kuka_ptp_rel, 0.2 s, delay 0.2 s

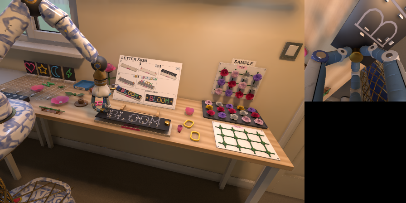R joints 21 40 -33 110 34 40 97, 358 -321 56, 1 0 -100, -99 -14 -1, 19, tips 0 -15 145, 16 9 145, -16 10 145. Torso joints 515. Base. Camera -346 -711 550, 86 15 -48, 21 -97 8

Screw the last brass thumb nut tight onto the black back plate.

PTP_REL {A1 -3.96, A2 2.73, A3 -5.66, A4 -0.38, A5 4.98, A6 2.92, A7 21.20}
GRIP(4.8)
